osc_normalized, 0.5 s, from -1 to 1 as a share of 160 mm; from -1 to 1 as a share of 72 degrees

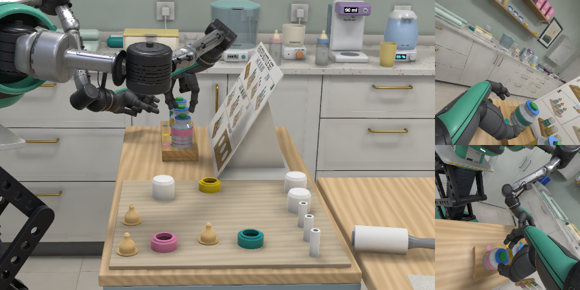R 471 -198 141, 1 0 -100, -35 94 0, 42, tips 15 20 124, 24 78 125, 6 76 125, -10 41 59, -21 40 54. L 504 -4 89, 80 -48 -36, -51 -86 -1, 66, tips 15 -6 124, 24 -87 126, 6 -87 125, -10 -40 66, -22 -39 60. Base. Camera -542 -1703 642, 57 76 -32, 80 -59 2

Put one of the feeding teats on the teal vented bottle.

[-0.514, -0.476, 0.011, 0.000, 0.000, 0.000, -0.29, -0.001, -0.023, 0.001, 0.000, 0.012, 0.001, 0.000, 0.016, 0.002, 0.001, -0.013, 0.021, 0.000, -0.006, 0.026, 0.000, 0.000, 0.000, 0.000, 0.000, 0.000, -0.38, 0.000, 0.000, 0.000, 0.000, 0.000, 0.000, 0.000, 0.000, 0.000, 0.000, 0.000, 0.000, 0.000, 0.000, 0.000, 0.000, 0.000, 0.000]
